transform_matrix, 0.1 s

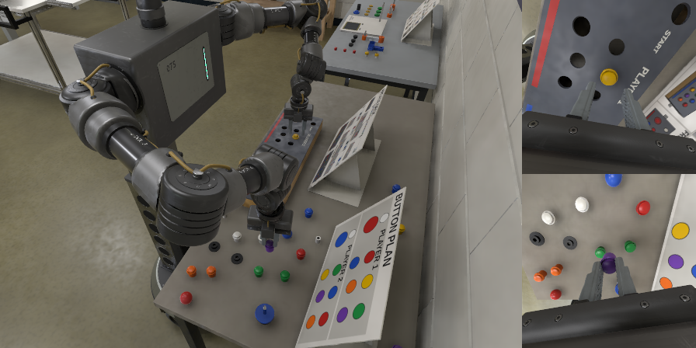R 460 -180 153, 0 1 -100, 96 28 0, 20. L 320 382 95, 0 0 -100, 95 32 0, 40. Base. Camera 664 -634 907, -32 63 -70, 90 44 -1
right matrix: -0.276 0.961 -0.003 0.460 0.961 0.276 0.005 -0.180 0.006 -0.002 -1.000 0.153; gripper: 0.020
left matrix: -0.316 0.949 0.000 0.320 0.949 0.316 0.001 0.382 0.001 0.000 -1.000 0.095; gripper: 0.040
base: 0.000 0.000 0.000

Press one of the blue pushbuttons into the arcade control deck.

right matrix: -0.276 0.961 -0.004 0.460 0.961 0.276 0.006 -0.181 0.007 -0.002 -1.000 0.152; gripper: 0.000
left matrix: -0.314 0.949 -0.004 0.347 0.949 0.314 0.003 0.335 0.004 -0.002 -1.000 0.114
